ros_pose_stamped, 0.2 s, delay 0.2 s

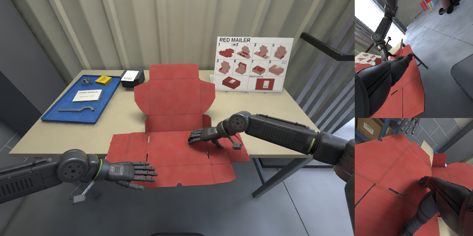R 479 -122 777, 3 2 -100, 16 99 2, 81, tips 13 -32 88, 17 110 90, 3 111 91, -10 111 88, -26 105 70. L 310 158 803, 2 -14 -99, -15 98 -14, 25, tips 47 -87 62, 23 -120 81, 3 -129 85, -15 -122 81, -33 -105 70. Base. Head 0 47. Camera 129 1 1336, 68 0 -73, 0 -100 0
right_pose: {position: {x: 0.4787, y: -0.1221, z: 0.7774}, orientation: {x: 0.078, y: 0.997, z: 0.009, w: 0.012}}
right_gripper: {position: 0.0806}
right_thumb: {thumb_x: 0.0125, thumb_y: -0.0315, thumb_z: 0.0885}
right_index: {index_x: 0.0175, index_y: 0.1103, index_z: 0.0900}
right_middle: {middle_x: 0.0031, middle_y: 0.1110, middle_z: 0.0905}
right_ring: {ring_x: -0.0103, ring_y: 0.1112, ring_z: 0.0875}
right_little: {little_x: -0.0259, little_y: 0.1053, little_z: 0.0696}
left_pose: {position: {x: 0.3097, y: 0.1579, z: 0.8030}, orientation: {x: -0.075, y: 0.995, z: -0.069, w: 0.006}}
left_gripper: {position: 0.0249}
left_thumb: {thumb_x: 0.0468, thumb_y: -0.0870, thumb_z: 0.0622}
left_index: {index_x: 0.0225, index_y: -0.1202, index_z: 0.0810}
left_middle: {middle_x: 0.0033, middle_y: -0.1288, middle_z: 0.0854}
left_ring: {ring_x: -0.0147, ring_y: -0.1216, ring_z: 0.0814}
left_little: {little_x: -0.0335, little_y: -0.1048, little_z: 0.0699}
base: {forward: 0.0000, left: 0.0000, turn_left: 0.000}
head: {pan: 0.002, tilt: 0.822}

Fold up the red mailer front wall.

right_pose: {position: {x: 0.4786, y: -0.1235, z: 0.7688}, orientation: {x: 0.081, y: 0.997, z: -0.001, w: 0.007}}
right_thumb: {thumb_x: 0.0123, thumb_y: -0.0275, thumb_z: 0.0921}
right_index: {index_x: 0.0175, index_y: 0.1102, index_z: 0.0901}
right_middle: {middle_x: 0.0011, middle_y: 0.0990, middle_z: 0.0975}
right_ring: {ring_x: -0.0102, ring_y: 0.1111, ring_z: 0.0876}
right_little: {little_x: -0.0260, little_y: 0.1053, little_z: 0.0696}
left_pose: {position: {x: 0.2358, y: 0.1216, z: 0.7469}, orientation: {x: -0.049, y: 0.992, z: -0.113, w: 0.005}}
left_gripper: {position: 0.0254}
left_thumb: {thumb_x: 0.0471, thumb_y: -0.0867, thumb_z: 0.0627}
left_index: {index_x: 0.0225, index_y: -0.1208, index_z: 0.0808}
left_ring: {ring_x: -0.0147, ring_y: -0.1215, ring_z: 0.0815}
left_little: {little_x: -0.0336, little_y: -0.1046, little_z: 0.0703}
base: {forward: 0.0000, left: 0.0001, turn_left: 0.000}
head: {pan: -0.001, tilt: 0.822}
